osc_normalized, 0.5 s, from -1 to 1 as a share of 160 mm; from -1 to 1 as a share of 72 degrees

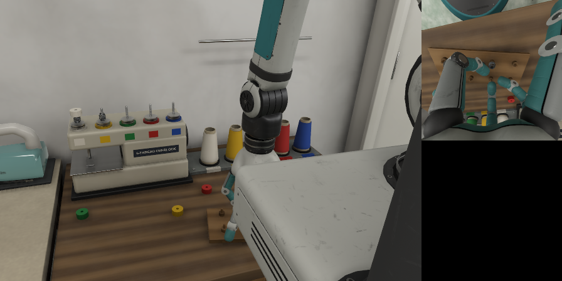R 390 78 72, 0 0 -100, 89 46 0, 24, tips 0 -20 133, 113 -36 129, 11 16 133, -11 16 133, -112 -36 130. Base. Camera -156 340 524, 86 -26 -44, -28 -96 2

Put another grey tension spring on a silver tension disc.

[0.007, 0.004, -0.268, 0.000, 0.000, 0.000, 0.83, 0.000, 0.032, -0.001, 0.000, 0.000, 0.000, -0.019, -0.024, 0.000, 0.019, -0.024, 0.000, 0.000, 0.000, 0.000, 0.000, 0.000, 0.000]
